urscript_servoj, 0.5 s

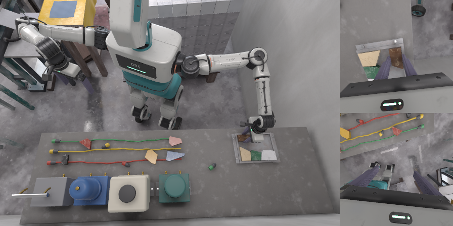R joints 125 53 -86 115 -55 109 -111, 330 -220 325, 0 0 -100, 0 -100 0, 128. L joints 76 122 -97 98 95 -70 -92, 157 656 33, 1 0 -100, -92 -39 -1, 40. Torso joints 383. Camera 621 348 1120, -37 -13 -92, -37 93 2
servoj([2.1870, 0.9209, -1.4929, 2.0103, -0.9650, 1.9004, -1.9334]) # right
rq_move(0) # right
servoj([1.3327, 2.1231, -1.6898, 1.7023, 1.6564, -1.2293, -1.6118]) # left
rq_move(175) # left
set_torso([0.383])

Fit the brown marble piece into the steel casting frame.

servoj([2.1871, 0.9200, -1.4930, 2.0099, -0.9650, 1.9004, -1.9329]) # right
servoj([1.3323, 2.1213, -1.7022, 1.7027, 1.6550, -1.2159, -1.6107]) # left
rq_move(145) # left
